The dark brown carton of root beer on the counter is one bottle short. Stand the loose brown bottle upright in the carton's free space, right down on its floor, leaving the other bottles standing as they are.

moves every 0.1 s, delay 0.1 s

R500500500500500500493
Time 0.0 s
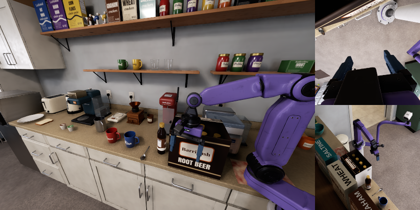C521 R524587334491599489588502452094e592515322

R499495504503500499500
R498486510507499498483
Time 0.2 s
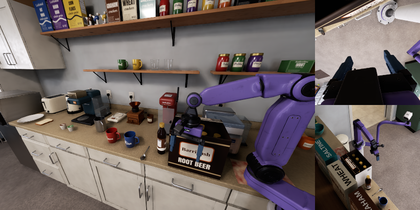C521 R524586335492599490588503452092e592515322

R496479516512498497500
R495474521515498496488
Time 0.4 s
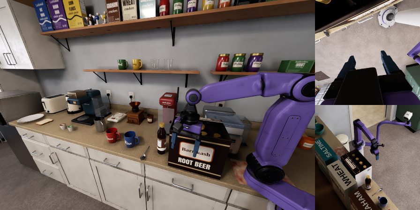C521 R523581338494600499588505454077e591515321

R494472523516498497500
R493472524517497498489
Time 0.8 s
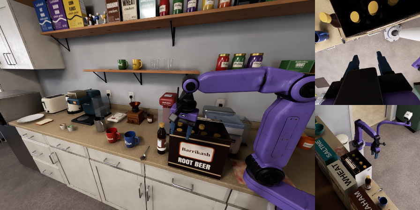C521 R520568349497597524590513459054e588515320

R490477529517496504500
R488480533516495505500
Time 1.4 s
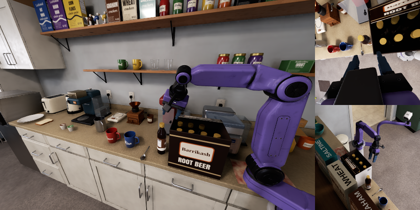C521 R511560376496586551595519475051e579516324

R488515540503498485500
R488521539502498486500
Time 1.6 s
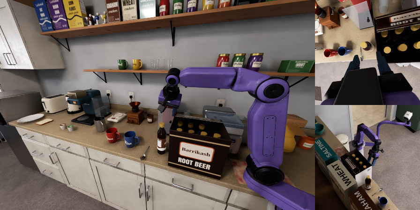C521 R509563383503586552597511477051e570519329

R489522534501498489500
R491520525500498494500
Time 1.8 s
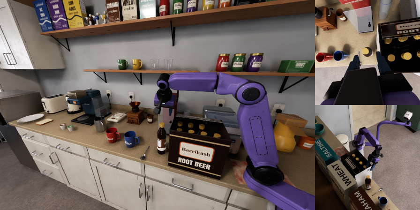C521 R507568391510585552598502478051e563523333

R494513515500498498500
R498505506
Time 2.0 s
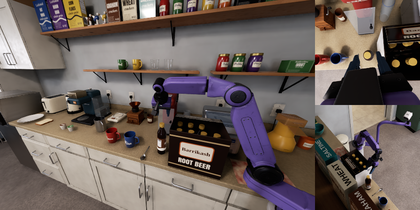C521 R505571394511585552598500480051e560524336

hold
hold
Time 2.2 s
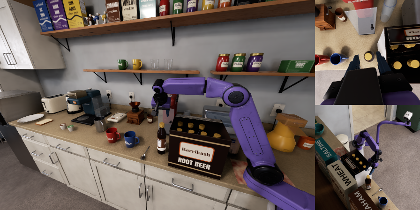C521 R505571395511585552598500480051e560524336

R499512499
R498525499
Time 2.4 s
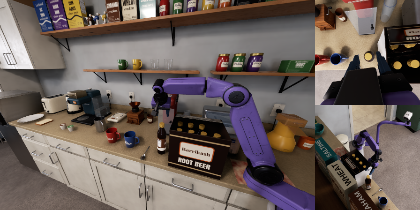C521 R505573394511585552598500480051e560524336

R498531500
R498531501
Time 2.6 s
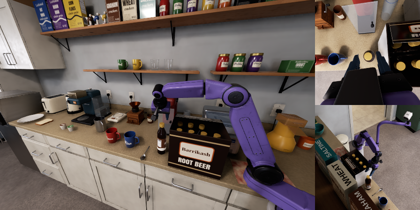C521 R505580395511584552598500480051e559525336

R499529503
R500525505
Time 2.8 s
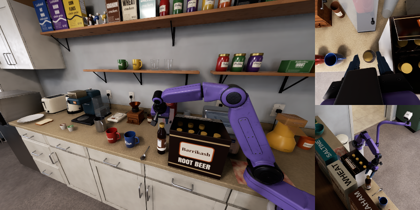C521 R504587395511584553598500480051e558526337

R501518504
R501511502
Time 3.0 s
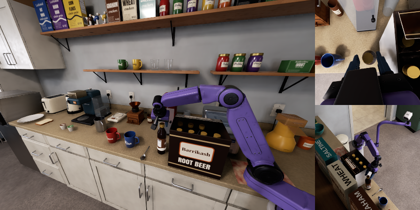C521 R505591396511584552598500480051e558527338

R500505501
R500501501
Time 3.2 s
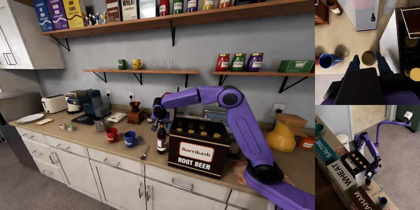C521 R505592396511584552598500480051e557527338

hold
R500500500500500500460
R500500500500500499460
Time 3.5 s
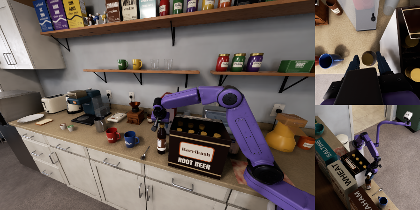C521 R505592396511584552598500480051e558527338

R500500500500500499460
hold
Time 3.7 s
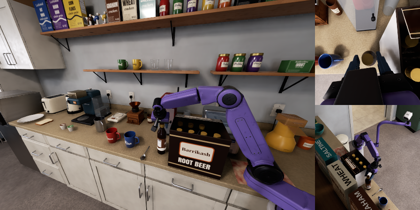C521 R505592397511584552598499480030e557527338

R500500500500500501470
hold
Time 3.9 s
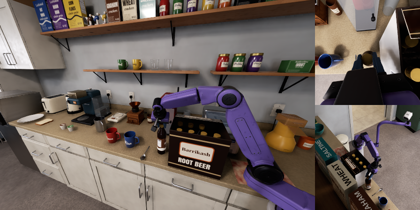C521 R505592397511584552598500480030e557527338

hold
hold
hold
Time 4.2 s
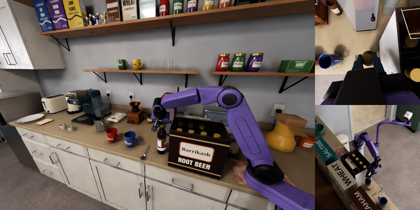C521 R505592397511584552598500480030e557527338

hold
R499493500500499500500
R499485499500497500500
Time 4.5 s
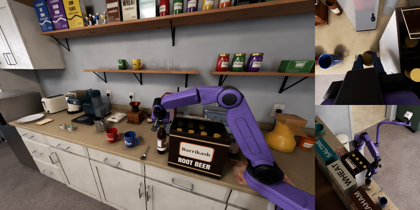C521 R505592396511585552598499480030e557527338

R498472499500496501500
R498463498501495501500
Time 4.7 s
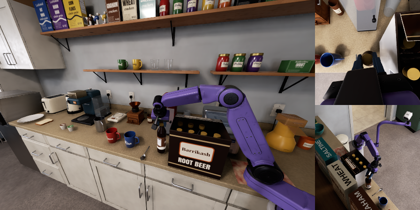C521 R504586396509585552599500483030e559526338

R498459497501493501500
R498461497501493502500
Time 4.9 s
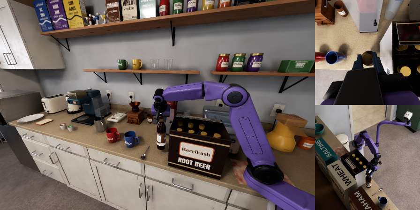C521 R504577396506585553599500488030e561524336

R498468498501495502500
R499476498501496501500
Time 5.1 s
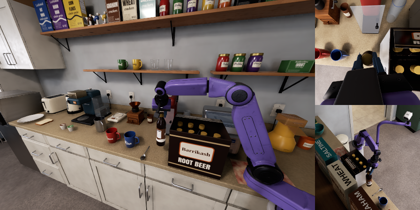C521 R503569395502585553600502493030e563523335

R500487499
R500495500
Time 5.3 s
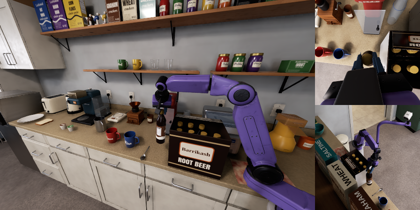C521 R503567395501585553600502495030e563523335

hold
hold
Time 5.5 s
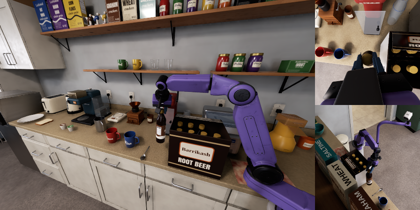C521 R503567395501585553600502495030e563523335

R499490499500498501500
R499480498500497502500
R500471497501496503500
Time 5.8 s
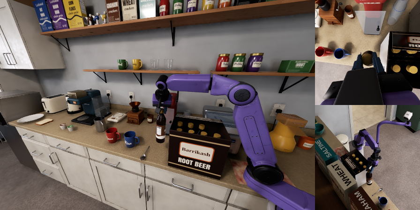C521 R503565395500585553600503496030e564522335

R500464495501494504500
R501458494501493504500
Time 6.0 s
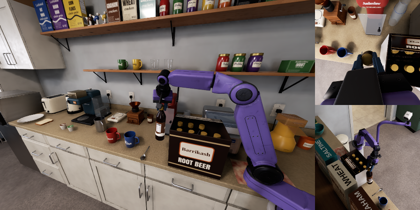C521 R503558394496585553600505500030e566521334

R503454493502492504500
R506454491502492504500
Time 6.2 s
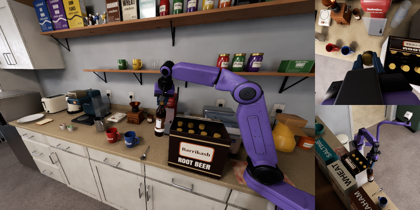C521 R504548392490584553600508506030e567521333

R509454490502491504500
R513456489502491503500
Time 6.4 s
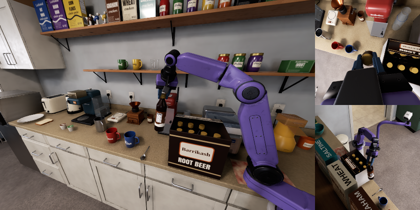C521 R505538390484584553599510513030e569520332

R517460487502491501500
R522467484502491498500
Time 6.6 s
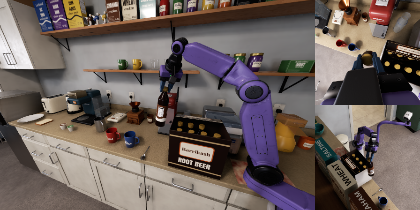C521 R509529387480583552597511520030e570519331

R526474482503492496500
R530481481504493493500
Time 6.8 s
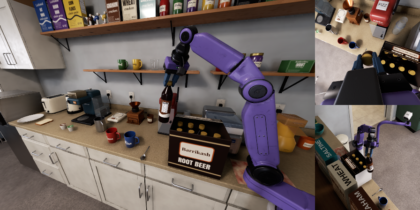C521 R514522384478583552596508527030e574518329

R532488479504493489500e522494490
R533494479504494487500e524495489
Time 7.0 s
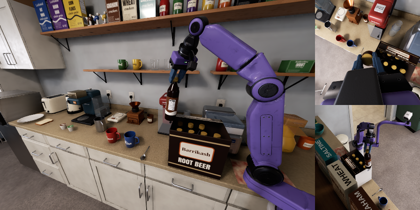C521 R521519379481582554595501532030e578517327

R534500479504495487500
R533506479504496486500
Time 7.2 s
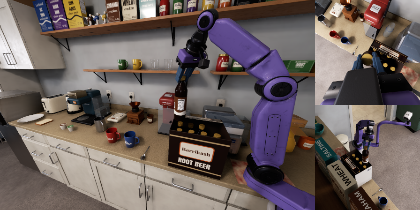C521 R530519373489582556592487537030e585515323

R531510481504497485500
R528516484504497484500
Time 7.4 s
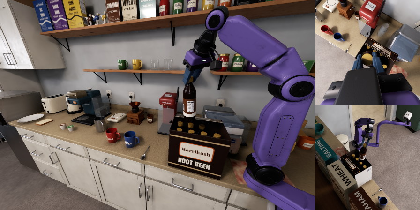C521 R536520370495581558590478538030e591515320

R524520487503498484500
R519522492503499486500
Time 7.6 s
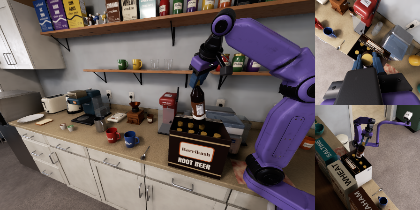C521 R542525367504579561585466539030e596515319

R514523496503499489500
R509522501503499493500
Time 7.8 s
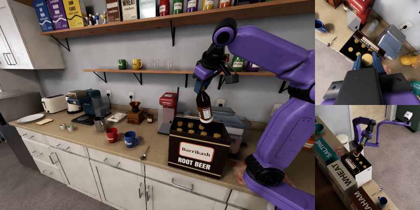C521 R546531365512577563581455539030e600516318

R506520505
R505520506502500499500
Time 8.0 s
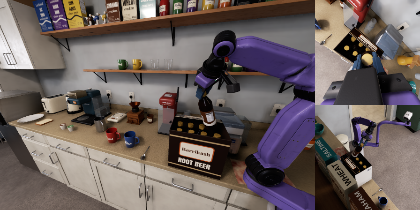C521 R547535366513576564580454539030e603516318

R505520506503500500500
R506520506502501499500
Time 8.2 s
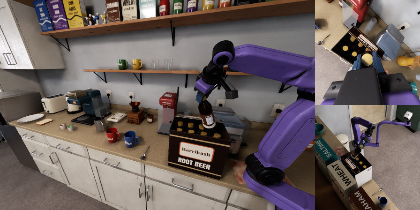C521 R548540367512575566580453538030e606516317

R507520505501503498500
R509521505502504498500
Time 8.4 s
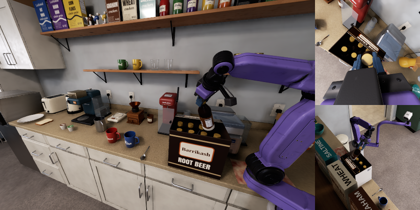C521 R550545369513574566580453537030e607517317

R510522505503504498500
R510521505503505498500
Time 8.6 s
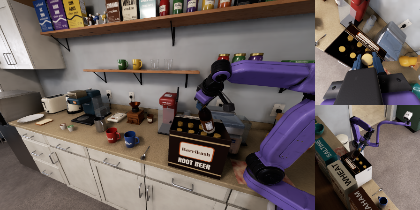C521 R552550370515573567581452534030e609517317

R510521504503506499500
R511520504504506500500
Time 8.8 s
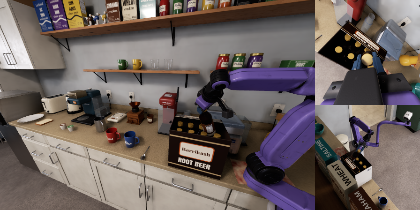C521 R554557372519571568583451528030e609517317

R512519503504507501500
R512517503504508502500
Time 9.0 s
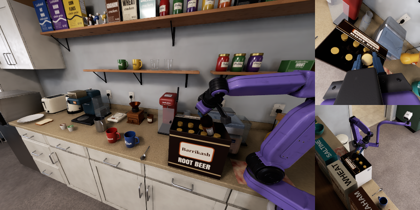C521 R556560372520569569584452524030e611517316

R512515503505508504500
R514513503504508507500
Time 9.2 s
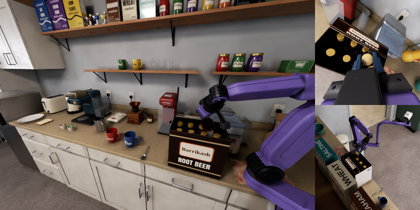C521 R559564373522568570587454517030e612518316

R515511504504509509500
R517510504504510511500
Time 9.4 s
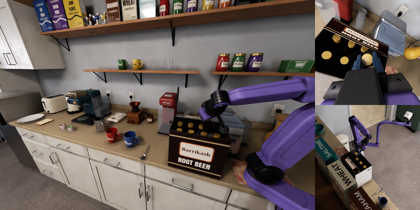C521 R562567374522568570591460511030e614518315

R518509504504510512500
R517509504504511512500
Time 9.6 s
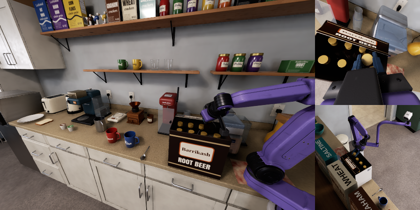C521 R567571375520568570596471500030e618520313

R516509503504512511500e511503497
R515510502504512510500
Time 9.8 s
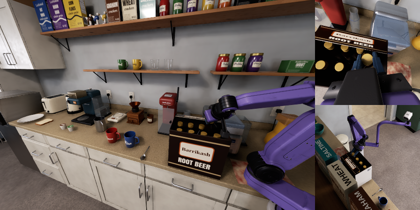C521 R570573376520568570597478493030e621521312

R512511501505511509500
R510511500505510508500
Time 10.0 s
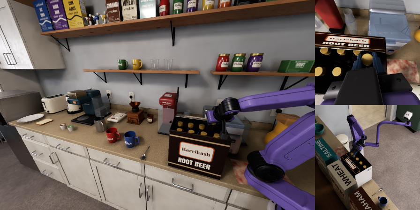C521 R573575376521568571598487484030e622521311

R508511499504510507500
R506510501502509506500
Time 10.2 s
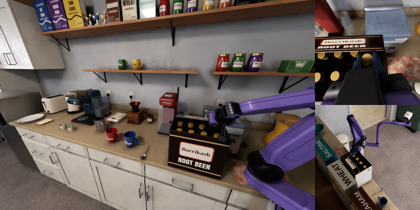C521 R575578376522567571597494476030e622521310

R506509504499507506500
R505509506497505505500
